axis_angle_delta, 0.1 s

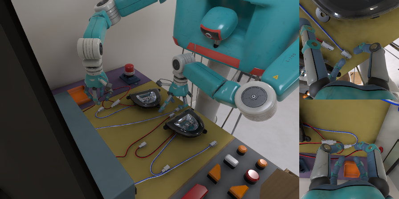R 473 -254 952, 0 -1 -100, 72 -70 0, 38, tips 0 -26 123, 25 0 123, 0 25 123, -25 0 123. L 201 -61 886, 0 0 -100, -13 -99 0, 30, tips 0 22 111, 95 0 110, 0 -21 111, -96 0 108. Base. Camera 717 284 1403, -55 -55 -63, -73 69 3

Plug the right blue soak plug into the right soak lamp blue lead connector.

right position: 0.7 1.7 -0.6; rotation: 0.00 0.00 1.00 9.0; gripper: 3.8; index: 0.0 0.0 0.0; middle: 0.0 0.0 0.0; ring: -0.1 0.0 0.0
left position: 0.0 0.8 -1.5; rotation: -0.74 -0.15 -0.66 0.7; gripper: 2.9; thumb: 0.0 0.0 0.0; index: 0.2 0.0 -0.2; middle: 0.0 0.0 -0.1; ring: 0.1 0.0 0.0
base: 0.0 0.0 0.0
